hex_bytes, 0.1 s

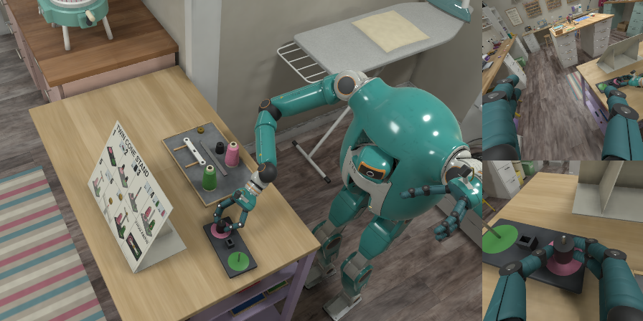R 38 1363 902, -61 56 -56, -70 -5 71, 26, tips 0 -21 145, 12 22 146, -12 22 146. L 502 894 647, -87 38 -32, -23 28 93, 126, tips 0 75 145, 12 -74 147, -12 -74 147. Base. Camera 2207, 6 75 66, 100 -7 0

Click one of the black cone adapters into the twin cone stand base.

7F67FF809800800800E98800800800800800800800800800800800800800800800000800800800800800800800800800800800800
